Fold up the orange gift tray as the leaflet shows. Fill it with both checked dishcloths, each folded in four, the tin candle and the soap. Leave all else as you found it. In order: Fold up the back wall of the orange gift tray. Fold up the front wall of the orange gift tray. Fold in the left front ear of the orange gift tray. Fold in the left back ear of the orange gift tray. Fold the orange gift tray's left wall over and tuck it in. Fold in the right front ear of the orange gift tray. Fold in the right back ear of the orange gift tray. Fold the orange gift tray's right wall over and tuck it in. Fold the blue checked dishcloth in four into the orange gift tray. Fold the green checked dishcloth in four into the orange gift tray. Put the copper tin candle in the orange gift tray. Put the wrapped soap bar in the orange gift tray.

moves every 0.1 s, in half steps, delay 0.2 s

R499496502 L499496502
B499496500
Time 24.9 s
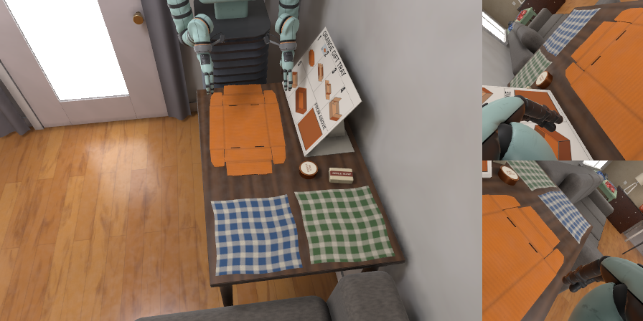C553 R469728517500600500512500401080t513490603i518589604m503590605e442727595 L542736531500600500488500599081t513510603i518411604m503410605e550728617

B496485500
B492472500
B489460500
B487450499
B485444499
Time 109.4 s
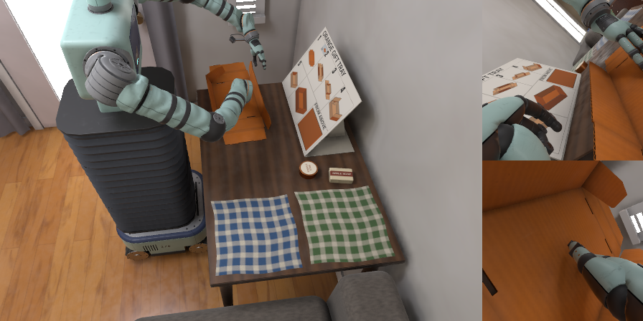C553 R502766517526596493478513597025t546587562i522620582m504629586e475698433 L519753574520591464457541580045t513500601i513422602m505464562e444682601

L467492500
Ri503499500 L467490496t499500500
Ri503498500 L467492491
Ri503498500 L469492486
Ri503498500 L471490482499500502500
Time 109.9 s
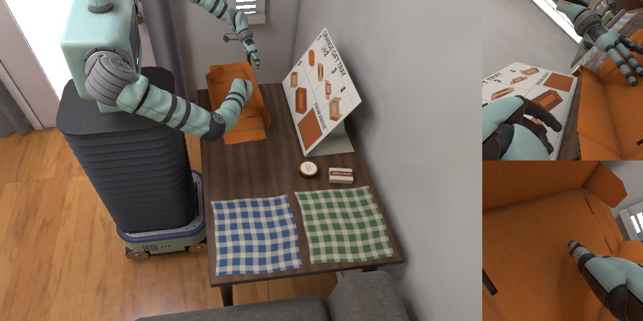C553 R502766517526596493478513597025t546587562i522620582m504629586e475698433 L512752574520591464457541580045t513500601i513422602m505464562e437679608

Ri503499499 L473490478
Ri503500498 L474492475
Ri504500497 L478492472
Ri504501496 L483492470t501500501
Ri504501496 L487492467
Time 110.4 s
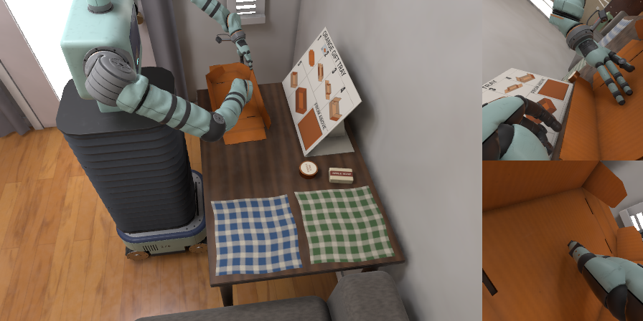C553 R502766517526596493477513597025t546587562i522620582m504629586e475698433 L504750569519591464456541580045t511500601i513422602m505464562e431676612

Ri503502495 L490494464t502500500
Ri501500499 L496496465
Ri498501500 L501496465t502500500
Ri497498505 L504498467t502500500
Rm507486513 L507498470t501500500
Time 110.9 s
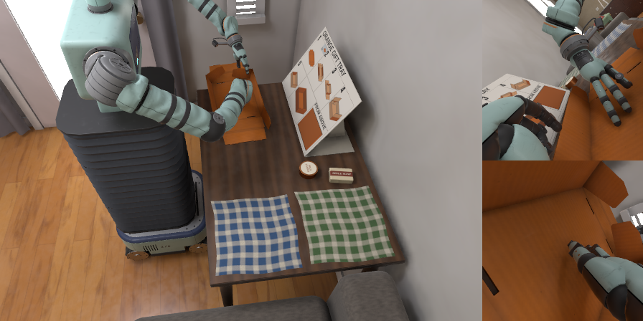C553 R502766517527596493477514596026t546587562i526622576m503629585e475698433 L501749561519591464456541580045t512500601i513422602m505464562e429675613

Ri498499503 L510498474t500499500
Rm507485513 L511500476
Ri498498502 L509500480
Ri499497503m508485513 L509498485
Ri499497503 L510498489
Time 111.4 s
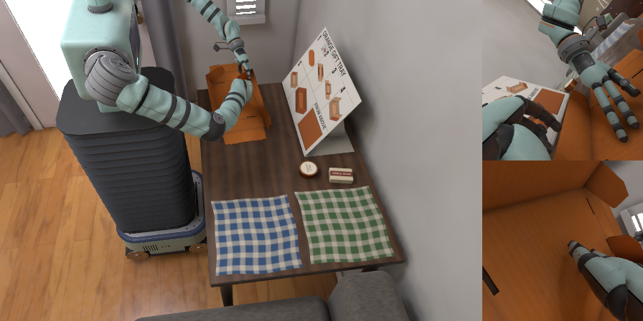C553 R502766517527596493477514596026t546587562i523623579m503629585e475698433 L503749553519591464456541580045t512500601i513422602m505464562e433677611

L509500491t500499499
Ri499498503
L502498496t499499499
Ri499497504
Lt499500500
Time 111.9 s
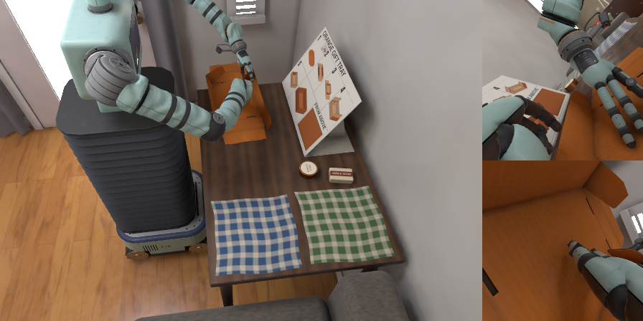C553 R502766517527596493477513596025t546587562i523622580m503629585e475698433 L505750550519591464456541580045t512500601i513422602m505464562e435677609

Rm509485513 L498498499t498500501
L495498502t498499501
L488496507
L482496516t498498500
L477494525
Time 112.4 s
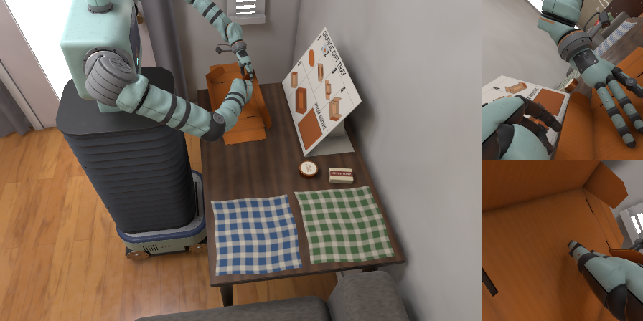C553 R502766517527596493477513596025t546587562i522621581m503629585e475698433 L505750551519591464456541580044t511500601i513422602m505464562e435677610

Ri500496504 L479494532
L480496537t502501500
Ri500497503 L487496542t504502500
Ri499497504 L492496545
L490498546
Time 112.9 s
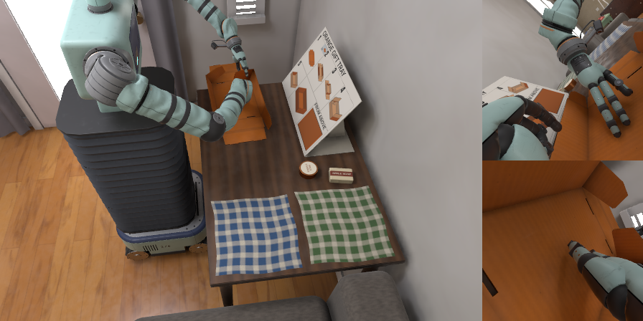C553 R502766517527596493477513596025t546587562i522621581m503629586e475698433 L499749558519591464456541580043t509498601i513422602m505464562e429675613

Ri499496504m509486513 L484500543
L480500544
L478500543
Rm509486512 L477502544500496500500
Rm509487512 L479504545499490497500
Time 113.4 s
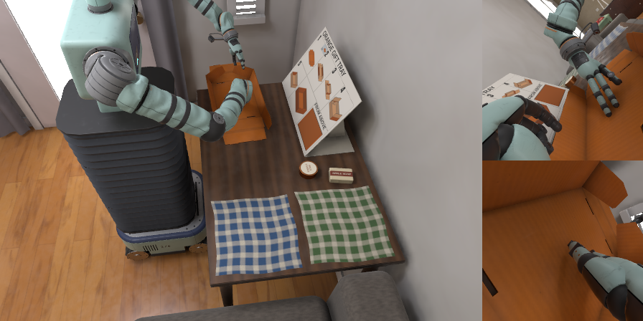C553 R502766517527596493477513596025t546587562i522621581m503629586e475698433 L496749570519591464456541580045t513500601i513422602m505464562e424673616

Ri500496504m509487511 L476506546497486496500
L475508548495482497500
L477512544495480497500
Rm509486512 L479514536495480496500
L482522529497484496500
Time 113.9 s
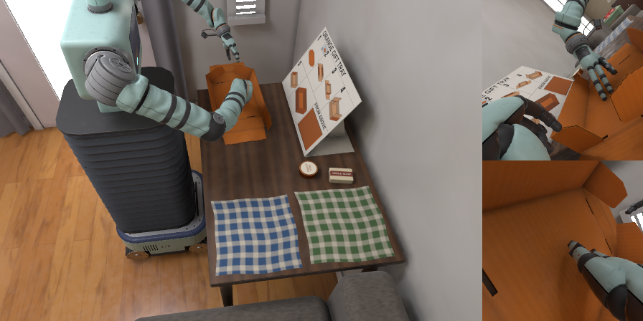C553 R502766517527596493477513597025t546587562i522620581m504629586e475698433 L489751584525590464449544574045t513500601i513422602m505464562e416673618

L484534519498492499500
L489542504498496499500
Ri501497504 L496544494
L499530493
L500510496
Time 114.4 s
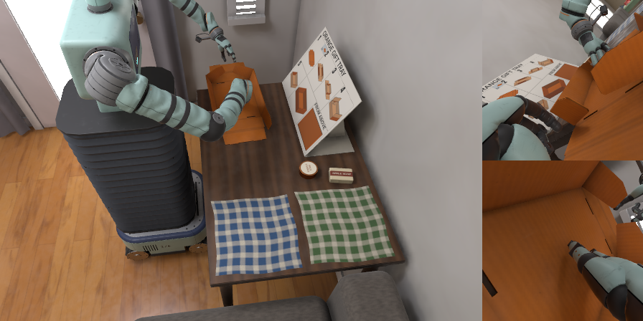C553 R502766517527596493478513597024t546587562i522620581m504629586e475698433 L485758591530588464442547567045t513500601i513422602m505464562e411680617

L499500497
Rm509487511
Ri500496504
L503498493
L505498485
L505498480
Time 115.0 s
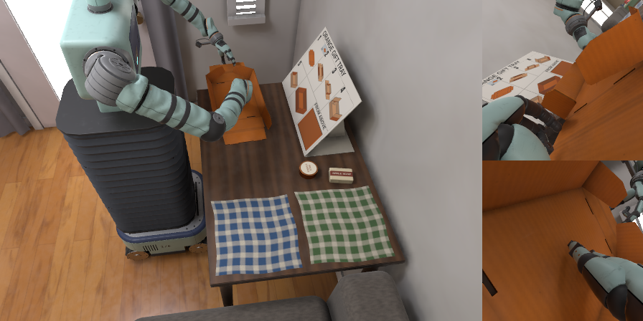C553 R502766517527596493478513597025t546587562i522620581m504629586e475698433 L485763590531588464442548566045t513500601i513422602m505464562e412683615

L504496482
L501486487500504500500t499500500
Rm508487512 L499472493498506499500
L498462495497508496500
L499456493495508496500t499499500
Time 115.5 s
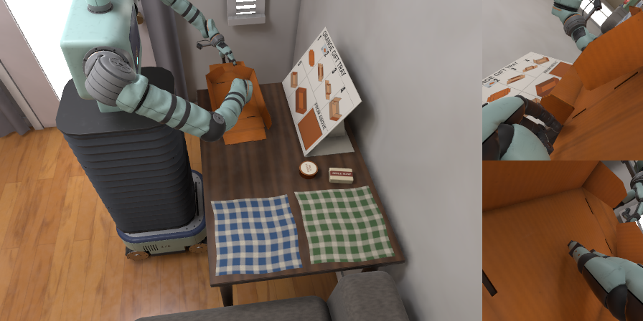C553 R502766517527596493478513597025t546587562i522620581m504629586e475698433 L486763586531588464443547567045t512500601i513422602m505464562e412683615

L499452488495508497500
L500448482496508498500
L503448475496508498500
L504448469495508497500
L504452462495508496500
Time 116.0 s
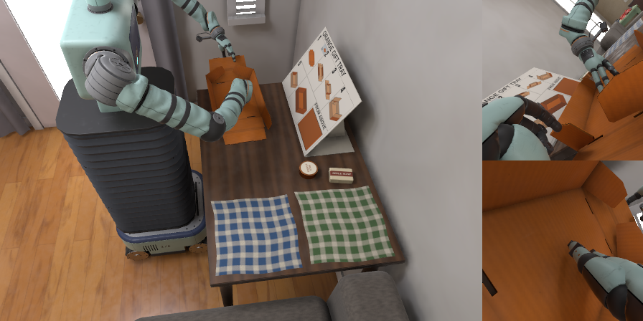C553 R502766517527596493478513597025t546587562i522620581m504629586e475698433 L486751584530586459449551569045t511500601i513422602m505464562e411675618

Rm508487511 L507456457496510498500
L507462452496510498500t501499500
L508470451495508497500
L508478451495508497500
L507486452495508497500
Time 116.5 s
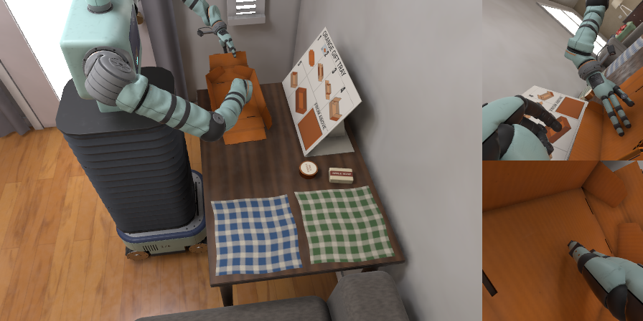C553 R502766517527596493478513597025t546587562i522620581m504629586e475698433 L487740575529584454455554571045t511500601i513422602m505464562e411670620

L505494456495508497500t501499500
Ri501497504 L504500462496508498500t502499500
L501502474496506498500
L499500488498502499500
Ri501497503m507487512
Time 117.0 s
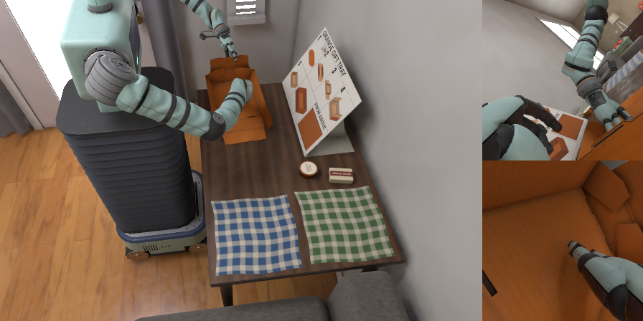C553 R502766517527596493478513597025t546587562i522620581m504629586e475698433 L489736562527581448462558572045t511500601i513422602m505464562e415672618

Ri501497504
Lt501499500
Ri501497503 L498500510498498499500t500499500
Ri500496504 L495502529496496498500
L491504542495494497500t499499500
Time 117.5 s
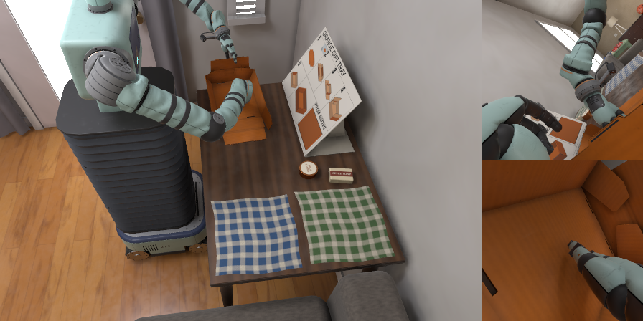C553 R502766517527596493478513597025t546587562i523621581m504629585e475698433 L489736560526581447463559572044t512500601i513422602m505464562e415672618

L491506549495490496500
L492514551495488496500t498499500
L493522554493486497500
Ri501496504 L492528556493482497500t498499500
L492528556494482495500t501501500
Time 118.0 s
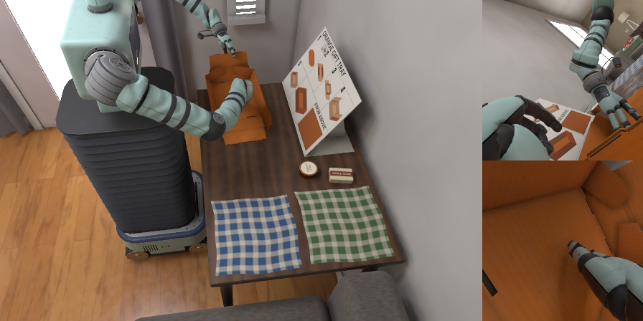C553 R502766517527596493478513597025t546587562i522621581m504629586e475698433 L487739572532578446460563567044t511499601i513422602m505464562e411674619

L489524557494482495500t503501500
L488516558494480495500t503502500
L489510557494482493500
L491508553494486493500
L491508547494488493500
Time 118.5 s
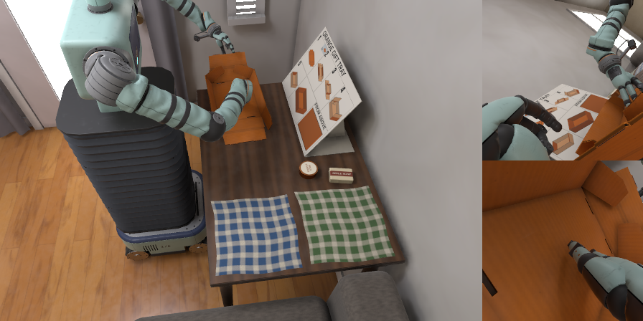C553 R502766517527596493478513597025t546587562i522620581m504629586e475698433 L485746588545572447453569554044t512499601i513422602m505464562e405680617

L492508540494488495500
L494504526
L498500510
L500498500501498498500
hold
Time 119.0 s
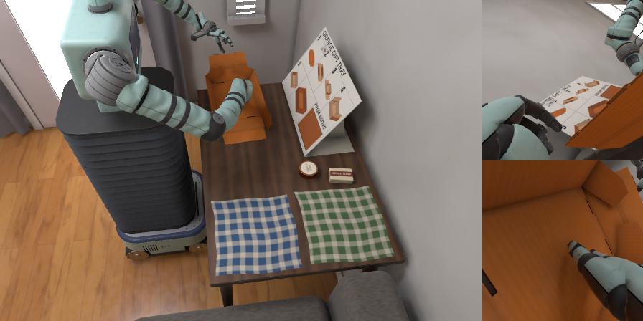C553 R502766517527596493478513597025t546587562i522620581m504629586e475698433 L483748600554567448451574545045t512500601i513422602m505464562e404685615

L499496497500500500500
Rm507487512 Lt500500501i500499501m500500502
Lt500503502i502496502m499498513
Lt500506503i503492503m498487531
Lt501508502i504494502m498460539
L500498500t501507500i504495500m499450529
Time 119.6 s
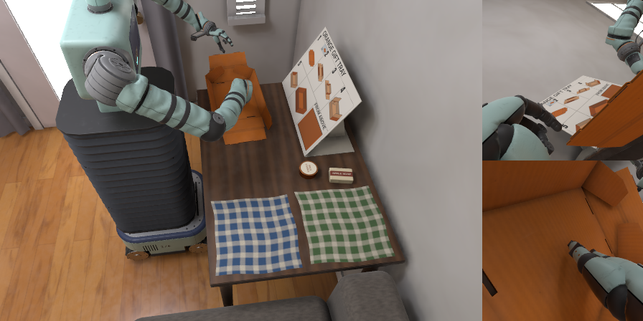C553 R502766517527596493478513597025t546587562i522620581m504629586e475698433 L483748600554567449451575545047t512501602i513420603m505464566e404685615

Lt500504499i503498499m500464513
Lm500481501
Lm500491500
Lt500501500i500496499
Ri501497504
